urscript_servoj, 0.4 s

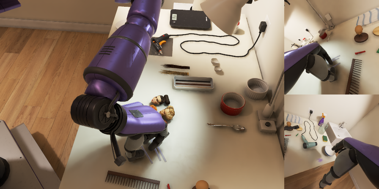R joints 100 9 -87 109 60 -98 97, 657 86 1011, 0 0 -100, 100 0 0, 168, tips 26 -18 216, 37 182 218, 7 183 219, -22 184 213, -49 181 180. L joints 84 57 -100 118 56 -108 147, 623 524 764, 0 1 -100, -8 -100 -1, 4, tips 29 -60 196, 31 -104 198, 11 -76 130, -17 -70 116, -37 -68 104. Torso joints 406. Camera 1019 186 1614, -53 43 -73, 63 78 0
servoj([1.7473, 0.1652, -1.5178, 1.9086, 1.0391, -1.7040, 1.6920]) # right
rq_move(0) # right
set_thumb([0.026, -0.018, 0.216]) # right
set_index([0.037, 0.182, 0.218]) # right
set_middle([0.007, 0.183, 0.219]) # right
set_ring([-0.022, 0.184, 0.213]) # right
set_little([-0.049, 0.181, 0.180]) # right
servoj([1.4700, 0.9960, -1.7431, 2.0515, 0.9857, -1.8909, 2.5731]) # left
rq_move(249) # left
set_thumb([0.029, -0.060, 0.196]) # left
set_index([0.031, -0.104, 0.198]) # left
set_middle([0.011, -0.076, 0.130]) # left
set_ring([-0.017, -0.070, 0.116]) # left
set_little([-0.037, -0.068, 0.104]) # left
set_torso([0.406])

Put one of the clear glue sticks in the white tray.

servoj([1.4690, 0.9955, -1.7427, 2.0517, 0.9849, -1.8886, 2.5745]) # left
rq_move(255) # left
set_thumb([0.029, -0.064, 0.193]) # left
set_index([0.033, -0.096, 0.196]) # left
set_middle([0.010, -0.076, 0.120]) # left
set_ring([-0.017, -0.071, 0.107]) # left
set_little([-0.036, -0.070, 0.097]) # left
